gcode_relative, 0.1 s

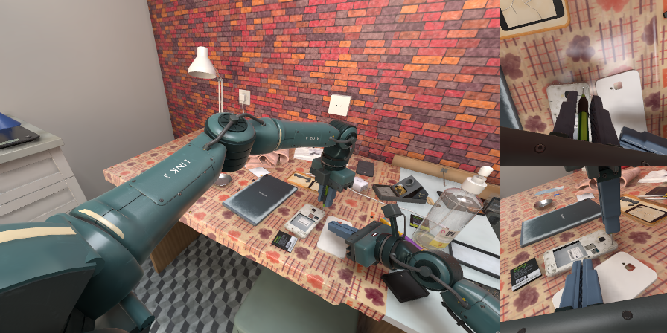R 546 93 45, 37 86 -34, 92 -39 0, 1. L 624 143 58, 1 -1 -100, -43 -90 0, 18. Base. Head 35 30. Camera 102 52 456, 71 49 -51, 57 -82 0

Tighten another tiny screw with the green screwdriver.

T1 G91 G1 X0.0 Y0.0 Z0.0 A0.0 B0.0 C0.0 S0.0
T2 G91 G1 X0.2 Y-0.4 Z-0.2 A-0.2 B0.0 C11.5 S17.8
